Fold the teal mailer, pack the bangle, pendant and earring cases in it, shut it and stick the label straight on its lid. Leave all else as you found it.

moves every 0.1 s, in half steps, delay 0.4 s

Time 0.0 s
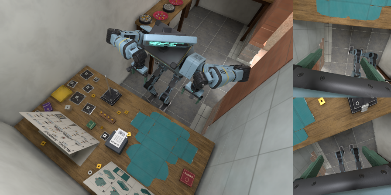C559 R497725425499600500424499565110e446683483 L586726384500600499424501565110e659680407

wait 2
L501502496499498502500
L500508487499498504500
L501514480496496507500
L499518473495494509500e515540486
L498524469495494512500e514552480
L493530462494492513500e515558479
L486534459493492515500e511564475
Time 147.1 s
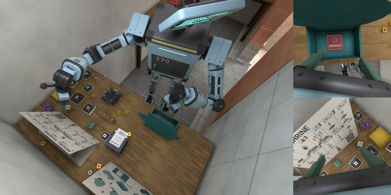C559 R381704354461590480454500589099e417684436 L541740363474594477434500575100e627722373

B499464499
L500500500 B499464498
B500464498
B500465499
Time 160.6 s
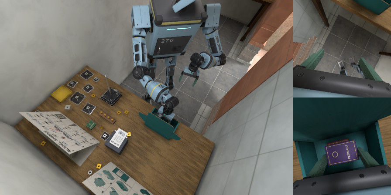C559 R541764350481594472416499554084e499710424 L589740425489594468405500532100e658722477

hold
R499502502500500500510
R499502502500500500509
R498500499500500500509
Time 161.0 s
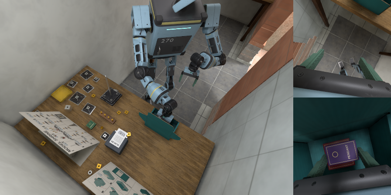C559 R541771350482594471416500554084e502711425 L589740426489594467405500532100e658722477

hold
hold
hold
hold
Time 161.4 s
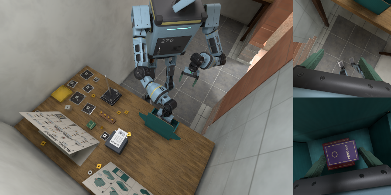C559 R541771350482594471416500554095e501711425 L589740425489594468405500532100e658722477

hold
R502496501
R503480503
R503458503
R503426505
R506406508e479480485
R505418507e486478483
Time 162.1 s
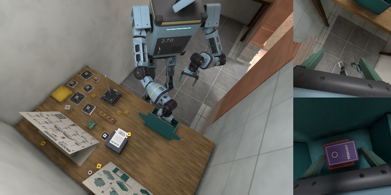C559 R541770350482594471416500554103e501711425 L589740425489594468405500532100e658722477

R503448505
R503474503
hold
hold
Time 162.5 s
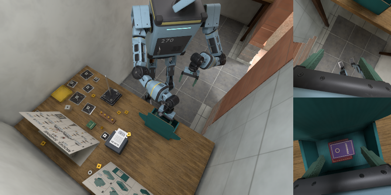C559 R542754351482594471416500554103e497708422 L589740425489594468405500532100e658722477

hold
R513490509500494500500
R530478523500484500500
R554464541500474500500
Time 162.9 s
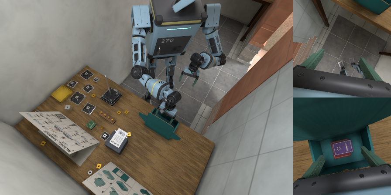C559 R542749352482594471416500554103e497707421 L589740425489594468405500532100e658722477

R574450555500464500500
R584442564500458500500
R586440566500458500500e526486494
R586440566502458501500
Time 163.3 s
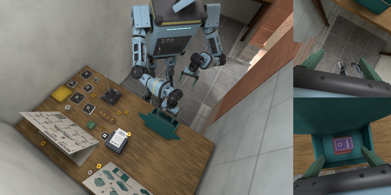C559 R549744357485594469410500544103e497707422 L589740425489594468405500532100e658722477

R587438564503456500500
R584442564501458498500
R580444561500462500500e540468490
R559458545500470500500e524460484
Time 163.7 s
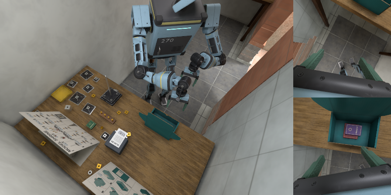C559 R568731372495594466401500513103e503705421 L589740425489594467405500532100e658722477

R538472527501480498500e512464486
R518488513e505480491
hold
hold
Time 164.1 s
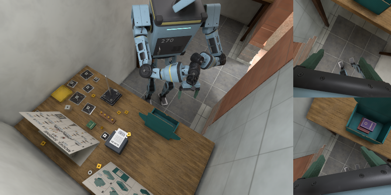C559 R584719385505594465401499484103e511699419 L589740426489594468405500532100e658722477

R498498499500500500500
hold
B501496500
B504490500
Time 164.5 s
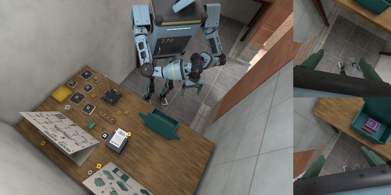C559 R587718386507594466402500480103e512696418 L589740425489594468405500532100e658722477

B506484501
B508478501
B510472501
B512469501
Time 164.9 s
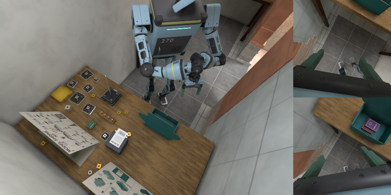C559 R585717386507594466402500480103e510696417 L588740425489594467405500532100e656722476

R498500499 B512467501
B512467501
B512467501
B511470501
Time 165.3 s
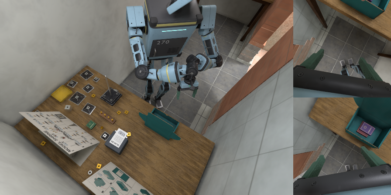C559 R575717379507594466402500480103e500696410 L577740418489594467405500532100e646722469

B510474500
B508479500
B506484501
B503490501
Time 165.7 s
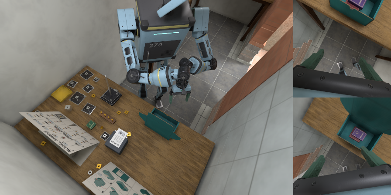C559 R562717371507594467402500480103e487696402 L564740410489594468405500532100e633722462

hold
hold
hold
hold
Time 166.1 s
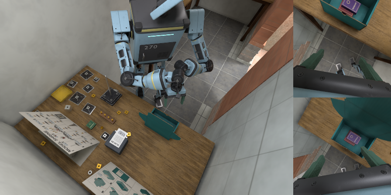C559 R555718366507594467402500479103e481696398 L558740406489594468405500532100e626722458

hold
hold
hold
R490482505500502500500e489484491
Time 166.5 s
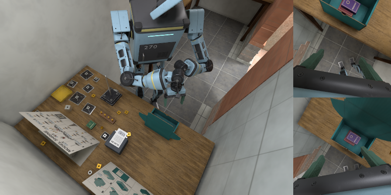C559 R556717367507594467402500479103e481696398 L558740406489594467405500532100e626722458

R475460510501504498500e476466479
R449438514504508498500e451444468
R422430520507514498497e426426463
R398438521508516499500e400422469
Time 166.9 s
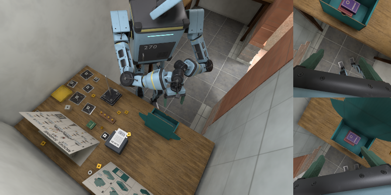C559 R555716367507594467402500480103e480695397 L558740406489594467405500532100e626722458

R382458520508516499500e381424479
R378476519508514499500e369424496
R374488518508514499496e363426512
R374496515507512498500e363436530
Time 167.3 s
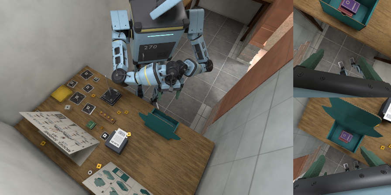C559 R539702371505595469401502489100e464680390 L558740406489594467405500532100e626722458

R372508514508512499500e370470544
R373514510507512501500e381496556
R374524502507512501496
R375530495506512500500
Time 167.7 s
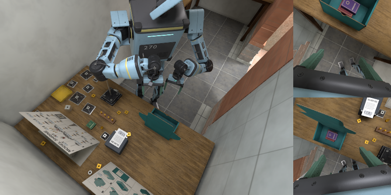C559 R511700375503596473400503499096e434665392 L558740406489594468405500532100e626722458

R380540489506514500497
R385546478507514501500
R391554467508514499497
R399560458507516498500
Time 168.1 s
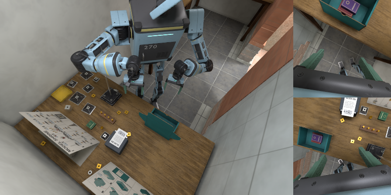C559 R483704376502597478400504508092e409666407 L558740406489594467405500532100e626722458

R403566453506516500497
R408570450507516501500
R408574450508518499500
R410576454508520499500e495508509
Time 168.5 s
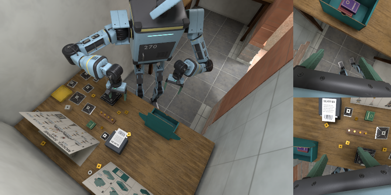C559 R459716369501599483402504520086e395668422 L558740406489594467405500532100e626722458

R409578462508520499500e499506502
R407576467507520498500
R406578472507520498500
R410578473508520499500
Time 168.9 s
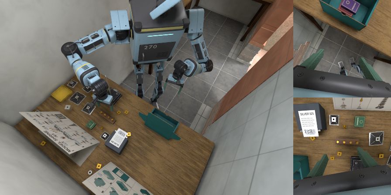C559 R439732358499599490406503533083e392671425 L558740406489594467405500532100e626722458

R420582476508520499500
R443566480506516500500
R468542485503510500500
R487520491502506501500
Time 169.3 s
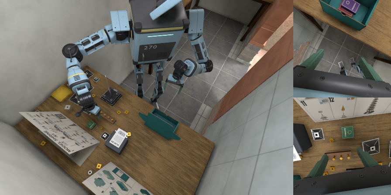C559 R418750351500600497412501547083e394675424 L558740406489594467405500532100e626722457

R497506497
R500500500500500500500
R500500500
hold
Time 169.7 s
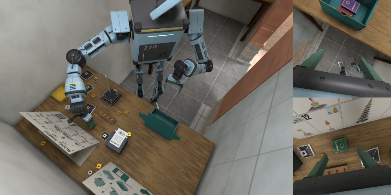C559 R409760348500600500416500555083e397679421 L558740406489594467405500532100e626722458

R503504500
R505518497
R507538495
R508552497
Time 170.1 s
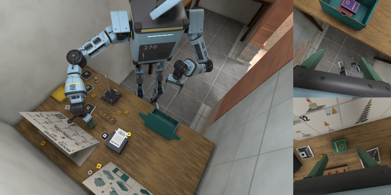C559 R409760348500600500417500555083e398680420 L558740406489594467405500532100e626722458

R508560497
R504552498
R500540500499500502490
R498520499
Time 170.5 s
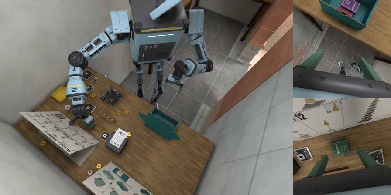C559 R410768347500600500417500555083e401684418 L558740406489594467405500532100e626722458

hold
hold
R502500501500500500490
hold
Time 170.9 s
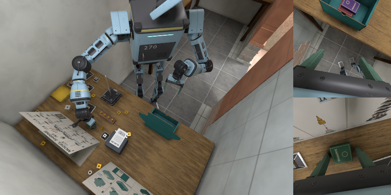C559 R411777347500600500417500555073e404688416 L558740406489594467405500532100e626722458

R500500500500500500490
hold
R500500500500500500490
R500500500500500500490
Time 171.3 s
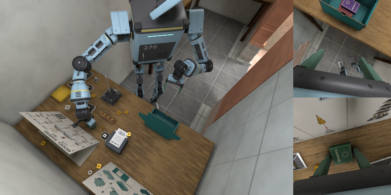C559 R411777347500600500417500555063e404688417 L558740406489594467405500532100e626722458

hold
hold
R500496500
R500476500
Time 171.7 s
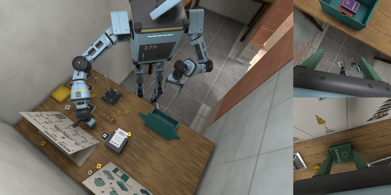C559 R411777347499600500417500555053e404688417 L558740406489594467405500532100e626722458

R500454500
R500444500e481468507
R500448500e485470505
R500468500
R500490500
hold
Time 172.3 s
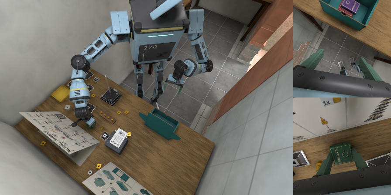C559 R411771347499600500417500555053e402686418 L558740406489594467405500532100e626722458

hold
R516488506
R538472514
R565454522
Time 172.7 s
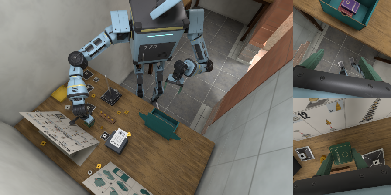C559 R411764347499600500417500555053e400682419 L558740406489594468405500532100e626722458

R589440529
R600434533
R602434535
R602434535e505482488
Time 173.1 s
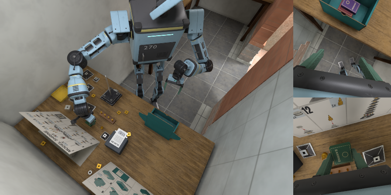C559 R415761348499600500417500555053e398680420 L558740406489594467405500532100e626722458

R603434533e511484481
R605436535501500498500e519490474
R605436535e527492468
R603436533e535492462
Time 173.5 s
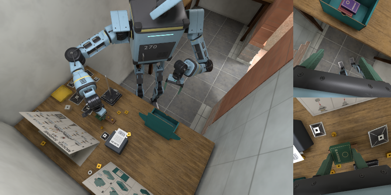C559 R435747355499600499417500555053e396676421 L558740406489594467405500532100e626722458

R606438533e543492456
R609440530
R611446524
R617462514
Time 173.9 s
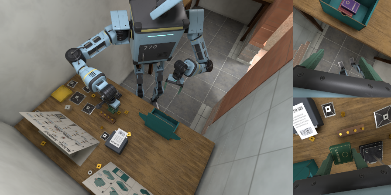C559 R461731364500600500417500555053e402673413 L558740406489594467405500532100e626722458

R621482501
R622508486e602504448
R617532474498500499500
R608552466
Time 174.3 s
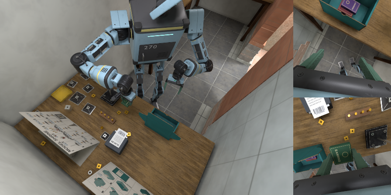C559 R485718371500600500417500555053e418672401 L558740406489594467405500532100e626722458

R599566461
R593576459
R592580458498498499500
R586584458
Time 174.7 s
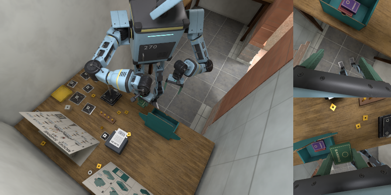C559 R512722367500600501417499555053e441675391 L558740406489594467405500532100e626722458

R576586457
R550594464e581530519
R518596473e551532520
R498588480e531536519
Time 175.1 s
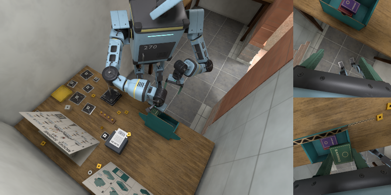C559 R533738358500600501416499555053e465683390 L558740406489594467405500531100e626722458

R492574488e520532517
R492554493
R497534497
R497518500
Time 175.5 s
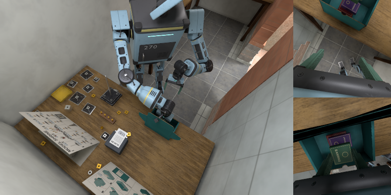C559 R542758352500600501416500555053e480690395 L558740406489594467405500532100e626722458

R499506502500500500510
hold
hold
hold
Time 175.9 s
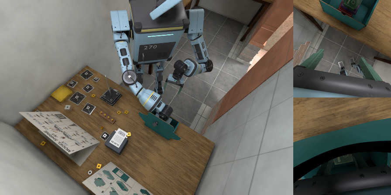C559 R541768350500600500416500555053e482693397 L558740406489594467405500532100e626722458

R500500500500500500510
hold
hold
hold
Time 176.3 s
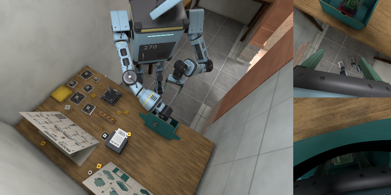C559 R541768350500600500416500555063e482693397 L558740406489594467405500532100e626722458

R500496500
R502482501
R503464503
R503436505
R506418508
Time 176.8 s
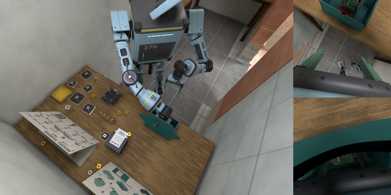C559 R541768351500600500416500555073e482693397 L558740406489594467405500532100e626722458

R505428507
R503454505e491474489
R503478503
hold
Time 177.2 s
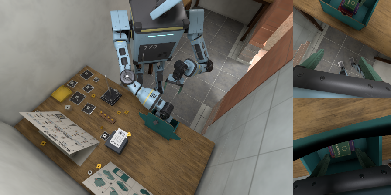C559 R542755352500600500416501555073e478688394 L558740406489594467405500532100e626722458

hold
hold
R489486509498492499500
R477470520496484499500
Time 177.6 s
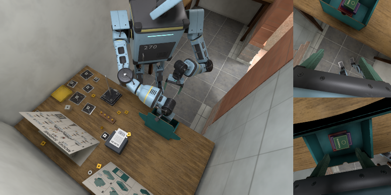C559 R543749352500600500416500555073e477685392 L558740406489594467405500532100e626722458

R460450531493474499500
R448436542490464499500
R436428547487454500500
R424430548486444498500e391460501
R424440543483438498500
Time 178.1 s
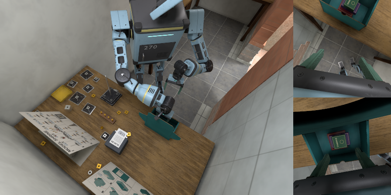C559 R539744356501600498412502547073e466683391 L558740406489594467405500532100e626722458

R429454537484438500500
R440468530484438500500
R452474522484436500500
R456478520484438500500
